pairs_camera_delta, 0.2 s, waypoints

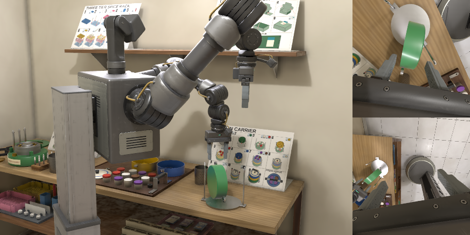R 236 -55 1341, 0 98 19, -20 19 -96, 110. L 187 177 1781, 0 98 19, -97 4 -22, 63. Camera 715, 0 -98 -19

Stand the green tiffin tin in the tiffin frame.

L: position x=+0 y=+8 z=+2 rotation rx=+0.0 ry=+0.0 rz=-0.1
